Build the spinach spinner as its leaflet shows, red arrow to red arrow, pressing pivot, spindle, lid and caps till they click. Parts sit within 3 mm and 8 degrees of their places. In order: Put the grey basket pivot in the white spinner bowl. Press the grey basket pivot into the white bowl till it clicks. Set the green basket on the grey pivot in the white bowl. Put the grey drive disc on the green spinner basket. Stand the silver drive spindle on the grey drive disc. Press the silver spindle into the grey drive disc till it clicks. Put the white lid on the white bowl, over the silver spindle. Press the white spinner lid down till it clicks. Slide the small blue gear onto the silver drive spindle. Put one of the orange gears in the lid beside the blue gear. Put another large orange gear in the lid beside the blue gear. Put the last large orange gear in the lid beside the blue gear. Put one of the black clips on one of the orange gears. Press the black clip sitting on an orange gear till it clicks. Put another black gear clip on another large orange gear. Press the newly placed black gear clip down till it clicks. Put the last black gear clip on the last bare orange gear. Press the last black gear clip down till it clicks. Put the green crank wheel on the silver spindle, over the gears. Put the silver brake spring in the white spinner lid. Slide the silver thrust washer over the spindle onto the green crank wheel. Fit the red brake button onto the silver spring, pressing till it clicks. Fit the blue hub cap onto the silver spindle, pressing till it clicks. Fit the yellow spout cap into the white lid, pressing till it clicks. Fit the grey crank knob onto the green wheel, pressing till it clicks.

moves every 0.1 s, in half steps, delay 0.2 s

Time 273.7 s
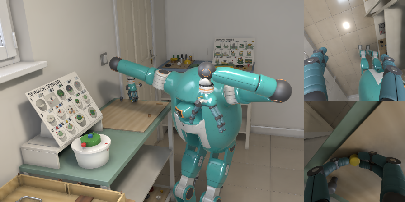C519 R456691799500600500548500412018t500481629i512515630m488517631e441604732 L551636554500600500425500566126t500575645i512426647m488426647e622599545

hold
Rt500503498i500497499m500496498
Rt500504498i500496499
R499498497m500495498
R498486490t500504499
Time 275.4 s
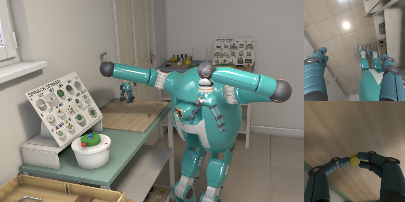C519 R449677754500600501566501425016t500483629i512514630m488516631e434600684 L551636554500600500425501566126t500575645i512426647m488426647e622599545

R485486395498486499500
R485488395500486500500
R484488392500486500500
R485486391497486501500
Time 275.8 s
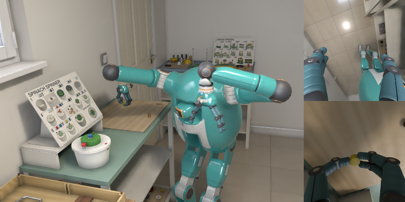C519 R447674734500600501573500431016t500483629i512514630m488516631e443599658 L551636554500600500425501566126t500575645i512426647m488426647e622599545

R484486392497486501500
R486488393498484499500e595498424
R486490393498484499500
R484488392497486501500t500505498i500495498m500494497
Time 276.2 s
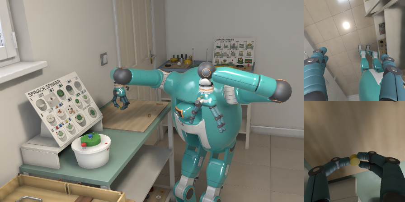C519 R443671707500600501580501440016t500483629i512514630m488516631e461600636 L551636554500600500425501566126t500575645i512426647m488426647e622599545

R485488391497486501500t500504498i500496498m500495497
R484486392500486500500
R482484392500486500500t500505498m500494497
R481484393497486501500i500495498e566502483
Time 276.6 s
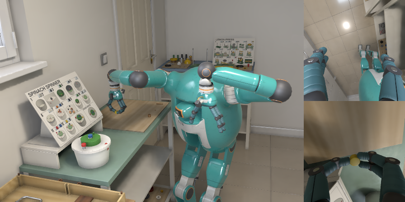C519 R441668683500600500587500450016t500483629i512514630m488516631e482601623 L551636554500600500425500566126t500575645i512426647m488426647e622599545

R479482395497486501500m500493497
R479480395497486501500i500495497
R479482395498486499500t500506498m500493496
R479482393498484499500
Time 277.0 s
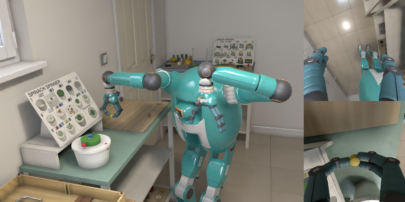C519 R437664660500600501591500459016t500483629i512514631m488516631e498603618 L551636554500600500425500566126t500575645i512426647m488426647e622599545

R478484392497484501500
R479484395497486501500e509496500
R479486395497486501500
R480490397497486501500
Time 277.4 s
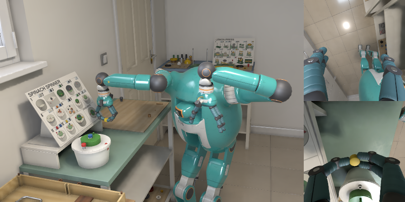C519 R433661639500600501595500469016t500482629i512514630m488516631e504605616 L551636554500600500425500566126t500575645i512426647m488426647e622599545

R481494404498488499500
R484498421498490499500
R488500442497492501500
R494502469
